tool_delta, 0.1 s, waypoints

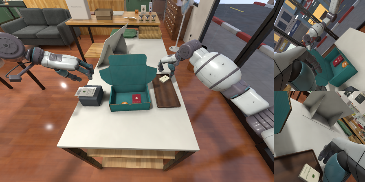R 214 488 642, 12 99 10, -64 0 77, 70, tips 21 13 153, 29 103 155, 6 103 154. L -264 347 416, 22 91 34, -96 26 -8, 40, tips 22 -28 153, 30 -88 155, 6 -88 154. Base. Head 0 47. Camera 1373, 0 73 68, 100 0 0

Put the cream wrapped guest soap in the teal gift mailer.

R507502556500500502501t500500500i500500500 L500500500500500500499t500500500i500501500m500501500 B500500500 E499500
